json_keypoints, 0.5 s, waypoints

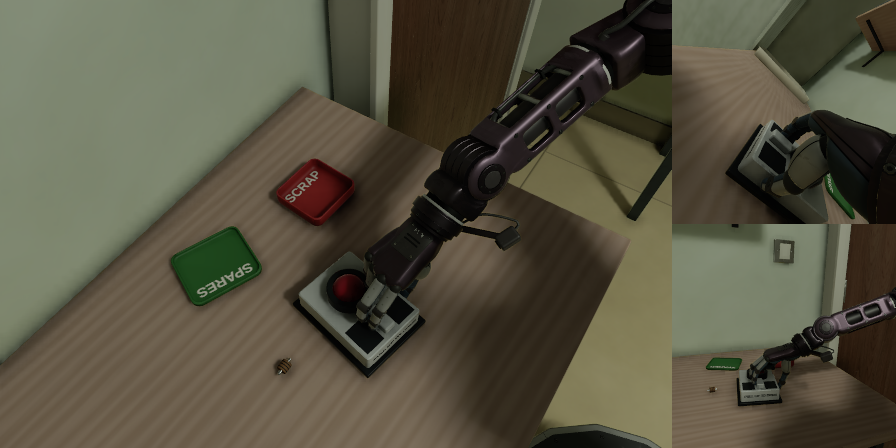R 491 -104 39, 20 26 -95, 44 84 32, 54, tips 13 6 105, 20 72 105, 6 72 105, -8 33 49, -18 34 44. Base. Camera 430 203 664, 21 -54 -82, -95 -31 -4
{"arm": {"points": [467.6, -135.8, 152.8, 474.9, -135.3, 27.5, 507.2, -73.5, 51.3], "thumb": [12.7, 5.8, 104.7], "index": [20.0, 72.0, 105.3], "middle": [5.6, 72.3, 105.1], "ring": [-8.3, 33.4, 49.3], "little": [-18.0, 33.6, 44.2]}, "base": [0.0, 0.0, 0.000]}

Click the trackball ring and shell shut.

{"arm": {"points": [467.1, -136.4, 153.4, 472.5, -139.5, 26.5, 509.2, -69.5, 53.9], "thumb": [12.4, -0.5, 104.5], "index": [20.1, 78.1, 105.7], "middle": [5.9, 78.1, 105.3], "ring": [-8.3, 33.4, 50.2], "little": [-18.0, 32.6, 45.1]}, "base": [-0.1, -0.1, 0.000]}
